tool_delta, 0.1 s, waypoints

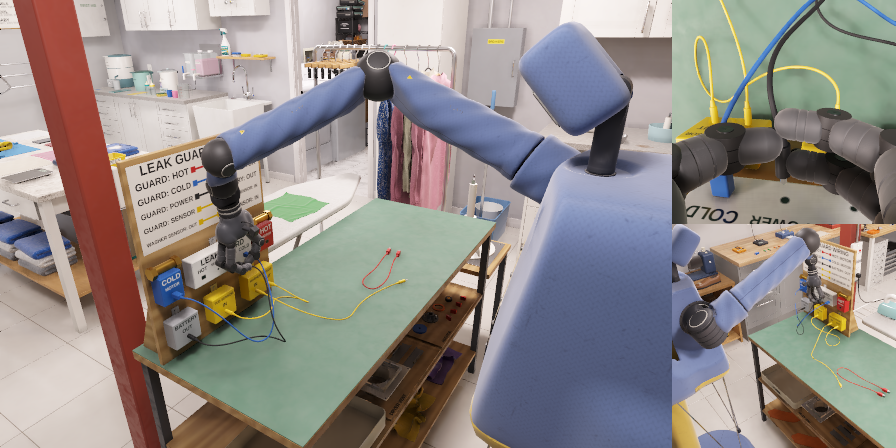R -264 631 1147, 10 98 16, -61 19 -77, 0, tips 0 -13 158, 15 3 160, -15 13 161. Base. Camera 843, -1 40 91, 100 2 0

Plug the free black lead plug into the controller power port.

R488502499t500519487i500485490m500482490 B500500500
